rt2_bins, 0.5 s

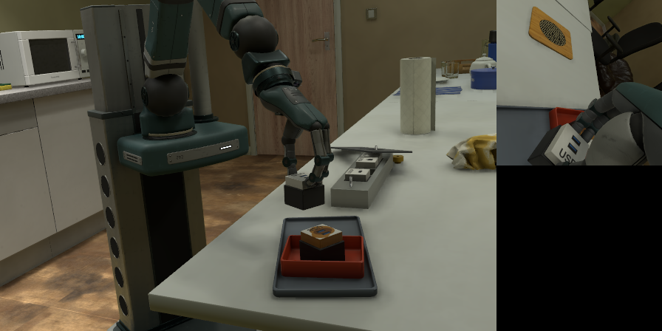R 653 -72 110, 0 -11 -99, 100 1 0, 35, tips 16 21 124, 21 71 125, 4 71 125. Base. Camera 1216 -565 318, -80 55 -24, 58 81 -8

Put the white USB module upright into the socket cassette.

0 103 183 128 129 128 153 200 127 129 128 128 128 128 128 128 128 128 128 128
